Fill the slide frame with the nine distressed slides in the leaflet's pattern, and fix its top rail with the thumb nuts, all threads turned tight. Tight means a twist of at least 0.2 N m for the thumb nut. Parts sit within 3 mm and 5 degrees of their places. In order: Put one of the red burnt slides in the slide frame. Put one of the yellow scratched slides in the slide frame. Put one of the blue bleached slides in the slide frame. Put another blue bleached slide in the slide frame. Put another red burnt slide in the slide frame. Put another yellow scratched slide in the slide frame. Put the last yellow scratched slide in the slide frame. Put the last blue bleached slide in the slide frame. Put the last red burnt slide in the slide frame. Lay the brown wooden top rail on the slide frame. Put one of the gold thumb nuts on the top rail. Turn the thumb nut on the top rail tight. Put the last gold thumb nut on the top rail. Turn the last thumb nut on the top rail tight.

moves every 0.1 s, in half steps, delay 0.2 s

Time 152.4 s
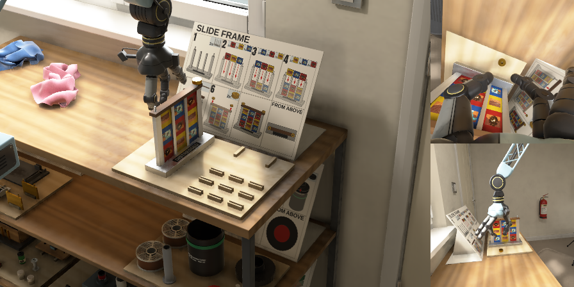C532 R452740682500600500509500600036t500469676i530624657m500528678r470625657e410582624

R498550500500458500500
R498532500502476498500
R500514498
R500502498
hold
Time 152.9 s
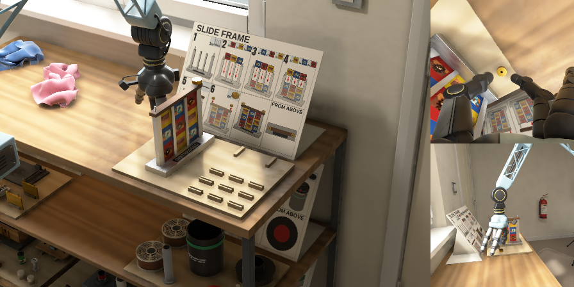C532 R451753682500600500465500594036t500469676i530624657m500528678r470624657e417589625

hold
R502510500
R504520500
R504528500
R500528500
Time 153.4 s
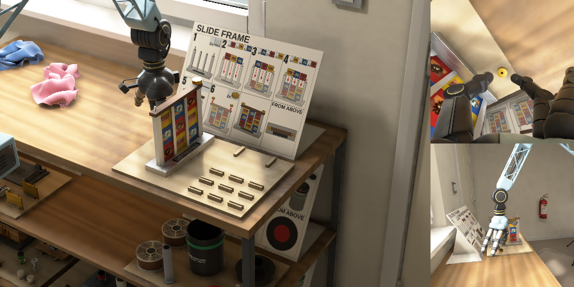C532 R452755682500600500466500594036t500469676i530624657m500528678r470624657e418590626

R500524500
R500516502500500500500
R500508500
hold
hold
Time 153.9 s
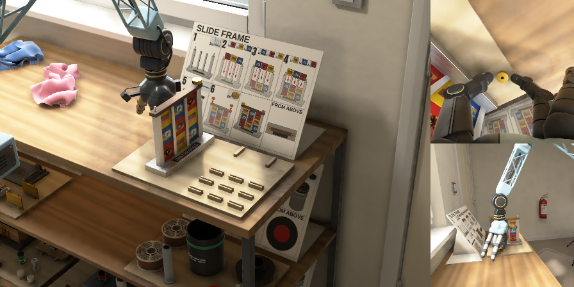C532 R452760682500600500466500594036t500469676i530624657m500528678r470624657e420593629

Rt500503500m500497500
Rt500505500m500495500
hold
Rt500505500m500495500
Rt500505500m500495500
Rt500506500m500495500
Rm500495500
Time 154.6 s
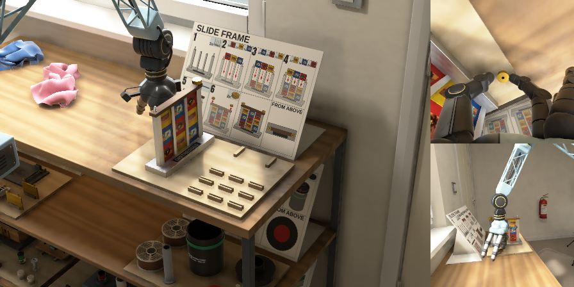C532 R452760681500600500466500594028t500471676i530624657m500523678r470624657e420593629

Rt500507499m500495500
Rt500507499m500498500
Rt500503499m500497499
Rt500505498i500498502m500493497r500497502
Rt500508497i500493506m500488495r500493506
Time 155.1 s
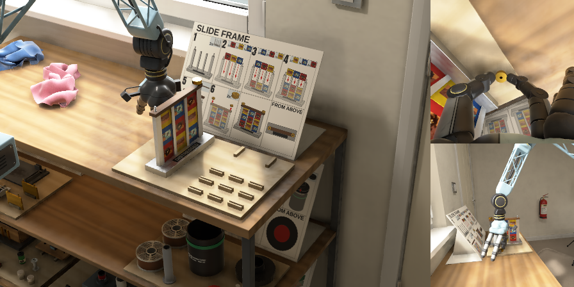C532 R452760681500600499466501594021t500474677i530624657m500519679r470624657e420593629

R498500502t500510497m500488495r500492506
R498494502i500492506m500489496r500492506
R500482500i500492506r500492506
R500470498i500492506r500492505
R496454498500490500500i500492505r500492505
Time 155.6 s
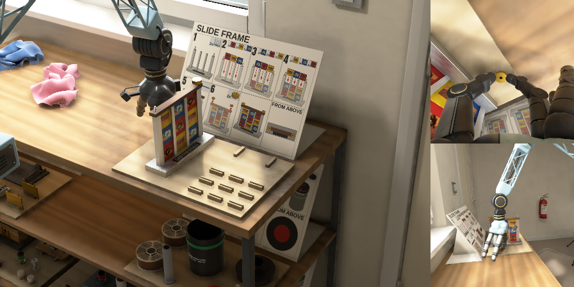C532 R452759682500600500466500594019t500475676i530616664m500518678r470615664e419592628

R490434497500474500500i500492505r500492505
R481420489500454502500i500492505r500492505
R469410480500434502500i500492505r500492504
R468412468500422500500r500492504
R475420456498418500500r500493504
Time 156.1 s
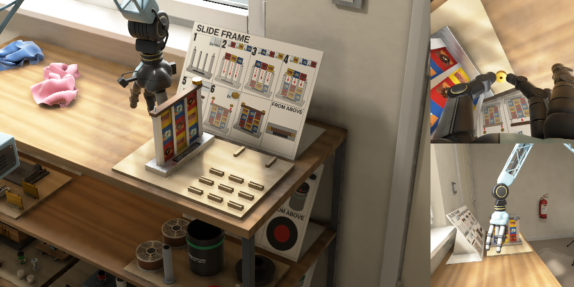C532 R449743680500600500443500582019t500475676i530604672m500518678r470603672e414581615

R489430445498422500500
R506440440498430502500
R516446439500436502500
R522450437500440502500
R526450433498446502500
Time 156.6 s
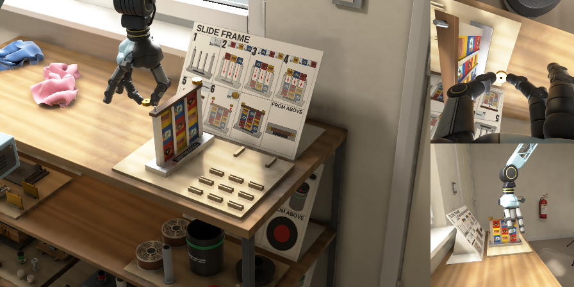C532 R446723667501600500403501525019t500475676i530599675m500518678r470595676e408570593

R528452436498452500500
R526454437500458500500
R520462443500464500500
R511482459500474500500
R505498476498486502500
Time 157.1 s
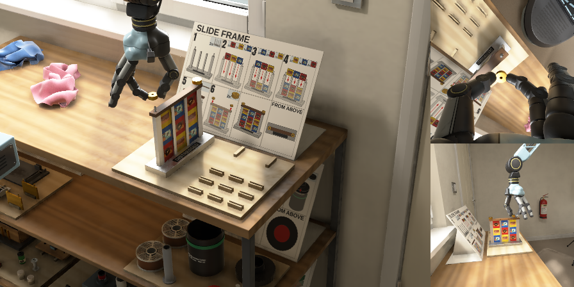C532 R452710649501600500403501478019t500475676i530599675m500518678r470595677e402565576

R503506490
R500504496500500500500
hold
R500500500
hold
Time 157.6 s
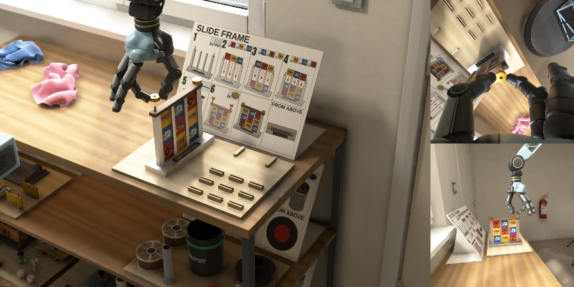C532 R453709645500600500405500468019t500475676i530599675m500518678r470595677e401565573

hold
R500502494498500500500
R501504488496500500500
R501506488
R499506490
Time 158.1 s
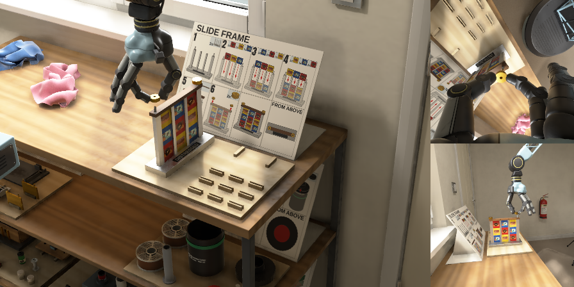C532 R453710644500600499405500469019t500475676i530599675m500518678r470595677e402565574

R498506494
R500504498
R500506502
R500506502e508504496
R500508500e508504495
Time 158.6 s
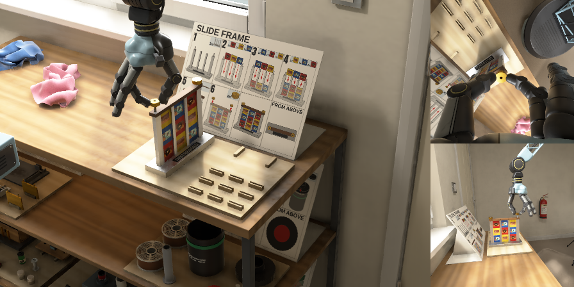C532 R453711642500600498405500469019t500475676i530599675m500518678r470595677e402566573

R500510498
R500510500
R500506502
R500504500
R500504500
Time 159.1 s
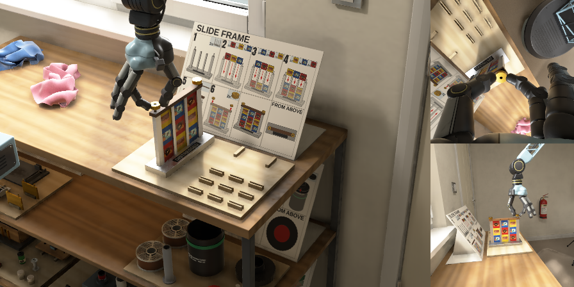C532 R453714642500600498405500469019t500475676i530599675m500518678r470595677e405567573

hold
hold
R500500500500528500500
R500500502500558500500
R500502502500580500500
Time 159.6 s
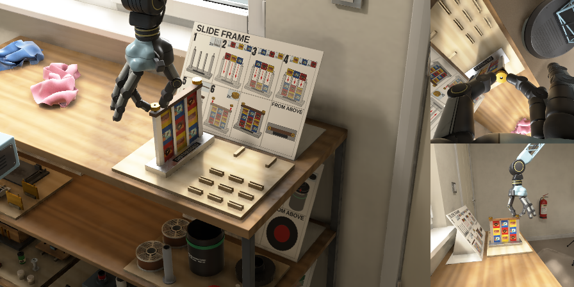C532 R453714642500600499404500471019t500476676i530599675m500518678r470595677e404567574

R500500502500592500500
R502500502500596500500
R502500502500596500500
R502500502500596500500
R502500502500596500500
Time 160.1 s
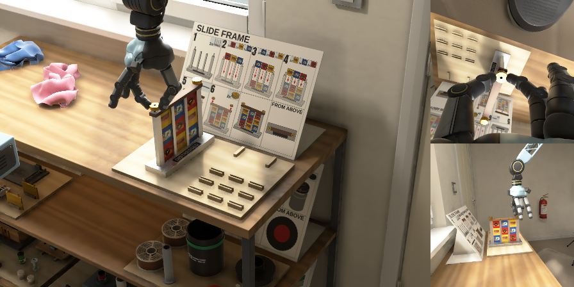C532 R453714643499600499413500549019t500476676i530599675m500518678r470595677e399564583

R502500502500594500500
R502500502500592500500
R504500502500592500500
R504500502500594500500e489498517
R504500502500594500500
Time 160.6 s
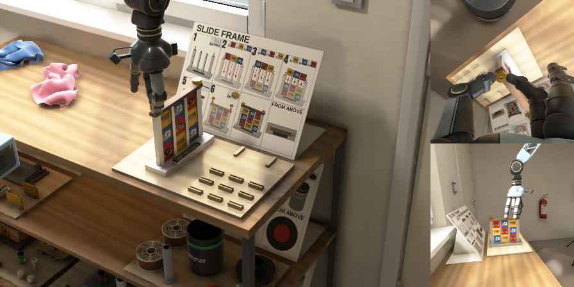C532 R454714643498600500485500599019t500475676i530599675m500518678r470595677e394562590

R504500500502592500500
R504500500502592500500
R504500500500592500500
R504500500500592500500
R502500500500590500500
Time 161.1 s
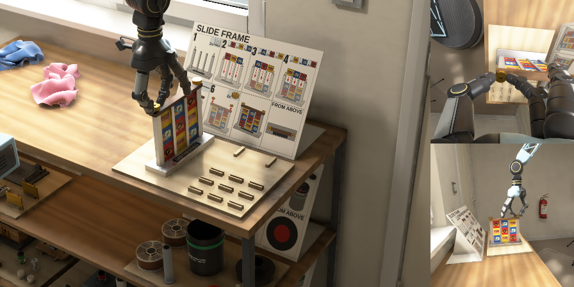C532 R454715643499600501567500574019t500475676i530599675m500517678r470595677e390562595

R502500500500590500500
R502500500500590500500
R502498500500588498500
R502500500500588498500
R502500500502590500500e489498513
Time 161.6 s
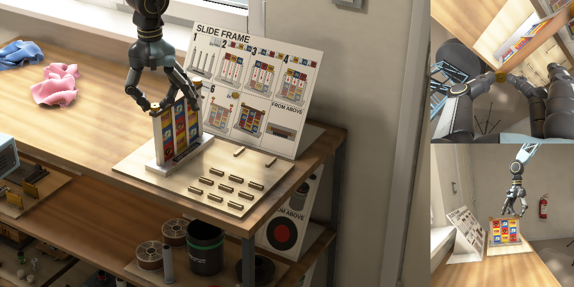C532 R454715642500600501600500497019t500474676i530599675m500517678r470595677e386561601

R500500500502590500500
R500500500500588500500
R500498500500588500500
R500498500500590500500
R500500500500590500500
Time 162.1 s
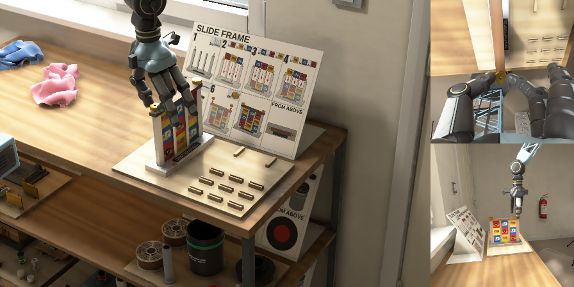C532 R454715642501600501564500423019t500475676i530599675m500517678r470595677e382561606

R500500500500588500500
R500498502500588500500
R500498502500590500500e491502519
R500500502500590500500
R500500502500590500500
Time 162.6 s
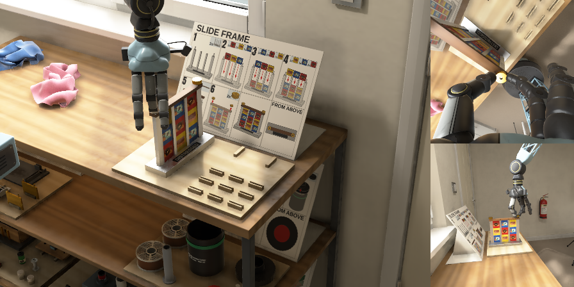C532 R453715642501600500484500401019t500476676i530599675m500518678r470595677e379561612

R500498502500586500500
R500498502500576500500
R500500502500558500500
R502500502500530500500
hold
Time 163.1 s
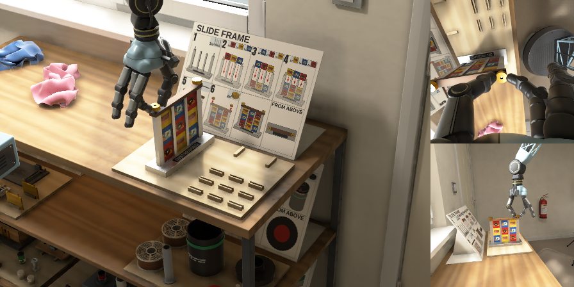C532 R453715642501600499419500442019t500476676i530599675m500519678r470595677e376562618

R502498500
Rt500506498m500487495
R500498500500500500500t500504499m500492497
R500498500500502500500t500501500m500499500
R502496500500494500500t500499500m500501500
R502494500502466500500
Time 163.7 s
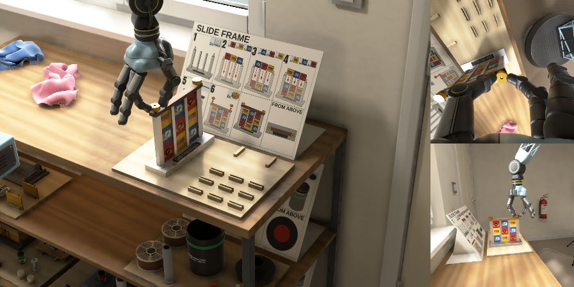C532 R453715642501600499414500449019t500476676i530599675m500519678r470595677e375563619

R502496498502438502500t500499500m500500499
R502498498500420502500t500498500m500500499
R502500500500412500500t500496500m500503500
R500500500500410500500t500495500i500511493m500506500r500514493
R500500500500410500500i500515491r500520488
